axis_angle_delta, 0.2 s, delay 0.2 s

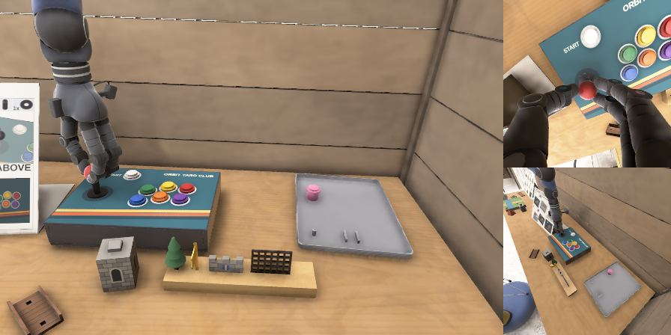R 503 -637 117, 1 0 -100, -96 -29 -1, 23, tips 0 -25 176, 15 21 177, -15 21 177. Base. Camera -149 -472 443, 65 -60 -47, -67 -74 3

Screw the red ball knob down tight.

position: 0.0 -0.1 0.0; rotation: 0.00 0.01 -1.00 45.6; gripper: 0.8; thumb: 0.0 1.5 -0.6; index: 0.0 -1.0 -0.3; middle: 0.0 -1.1 -0.4
base: 0.0 0.0 0.0
